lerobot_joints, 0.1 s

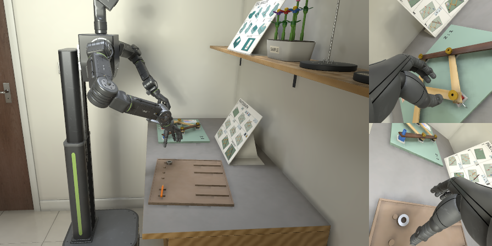R joints 12 67 -45 106 78 -35 -33, 404 -270 125, 0 0 -100, 59 81 0, 81, tips 13 -10 103, 18 89 104, 3 90 105, -11 90 102, -24 88 86. L joints 72 71 -121 123 5 -43 89, 392 259 144, 0 -1 -100, -98 18 0, 32, tips 13 -17 105, 20 -61 106, 5 -61 106, -8 -34 55, -18 -33 50. Torso joints 915. Base. Camera 304 -1621 657, 12 95 -30, 99 -11 3
{"right_j1.pos": 12.2, "right_j2.pos": 66.5, "right_j3.pos": -44.8, "right_j4.pos": 105.8, "right_j5.pos": 77.8, "right_j6.pos": -35.4, "right_j7.pos": -33.1, "right_grip.pos": 100, "right_thumb_x.pos": 12.7, "right_thumb_y.pos": -10.4, "right_thumb_z.pos": 103.3, "right_index_x.pos": 17.7, "right_index_y.pos": 89.0, "right_index_z.pos": 104.3, "right_middle_x.pos": 3.3, "right_middle_y.pos": 89.6, "right_middle_z.pos": 105.3, "right_ring_x.pos": -10.5, "right_ring_y.pos": 90.0, "right_ring_z.pos": 102.2, "right_little_x.pos": -23.7, "right_little_y.pos": 87.9, "right_little_z.pos": 85.7, "left_j1.pos": 71.6, "left_j2.pos": 70.7, "left_j3.pos": -121.5, "left_j4.pos": 123.5, "left_j5.pos": 5.2, "left_j6.pos": -43.1, "left_j7.pos": 88.6, "left_grip.pos": 39, "left_thumb_x.pos": 12.8, "left_thumb_y.pos": -17.1, "left_thumb_z.pos": 104.6, "left_index_x.pos": 20.3, "left_index_y.pos": -61.3, "left_index_z.pos": 105.7, "left_middle_x.pos": 5.3, "left_middle_y.pos": -61.4, "left_middle_z.pos": 105.6, "left_ring_x.pos": -8.4, "left_ring_y.pos": -34.2, "left_ring_z.pos": 55.1, "left_little_x.pos": -18.3, "left_little_y.pos": -33.2, "left_little_z.pos": 49.5, "t1.pos": 914.6, "forward.pos": 0.0, "left.pos": 0.0, "turn_left.pos": 0.0}

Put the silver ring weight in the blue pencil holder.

{"right_j1.pos": 12.0, "right_j2.pos": 66.1, "right_j3.pos": -45.0, "right_j4.pos": 105.1, "right_j5.pos": 77.4, "right_j6.pos": -35.0, "right_j7.pos": -32.9, "right_grip.pos": 100, "right_thumb_x.pos": 12.5, "right_thumb_y.pos": -10.3, "right_thumb_z.pos": 103.3, "right_index_x.pos": 17.8, "right_index_y.pos": 89.0, "right_index_z.pos": 104.3, "right_middle_x.pos": 3.3, "right_middle_y.pos": 89.6, "right_middle_z.pos": 105.3, "right_ring_x.pos": -10.6, "right_ring_y.pos": 89.9, "right_ring_z.pos": 102.2, "right_little_x.pos": -23.7, "right_little_y.pos": 87.8, "right_little_z.pos": 85.8, "left_j1.pos": 71.7, "left_j2.pos": 70.7, "left_j3.pos": -121.5, "left_j4.pos": 123.5, "left_j5.pos": 5.2, "left_j6.pos": -43.1, "left_j7.pos": 88.6, "left_grip.pos": 40, "left_thumb_x.pos": 13.2, "left_thumb_y.pos": -16.5, "left_thumb_z.pos": 104.7, "left_index_x.pos": 20.3, "left_index_y.pos": -61.4, "left_index_z.pos": 105.7, "left_middle_x.pos": 5.3, "left_middle_y.pos": -61.3, "left_middle_z.pos": 105.6, "left_ring_x.pos": -8.4, "left_ring_y.pos": -34.2, "left_ring_z.pos": 55.2, "left_little_x.pos": -18.2, "left_little_y.pos": -33.2, "left_little_z.pos": 49.2, "t1.pos": 914.6, "forward.pos": 0.0, "left.pos": 0.1, "turn_left.pos": 0.0}
